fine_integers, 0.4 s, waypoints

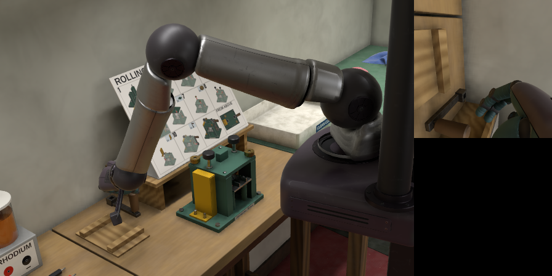R 634 29 101, 10 -76 -64, 99 14 0, 38, tips 15 21 124, 24 73 125, 6 73 125, -10 40 66, -21 39 60. Camera -195 950 798, 48 -77 -42, -86 -50 -6
63385,2945,10063,15683,17959,-7301,3756,1522,2060,12391,2355,7310,12543,608,7322,12535,-1001,4010,6621,-2149,3858,5976

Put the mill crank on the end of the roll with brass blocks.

63684,2873,9586,15643,17957,-7314,3786,1536,2066,12410,2362,7243,12549,605,7316,12522,-1012,4024,6592,-2125,3856,5977
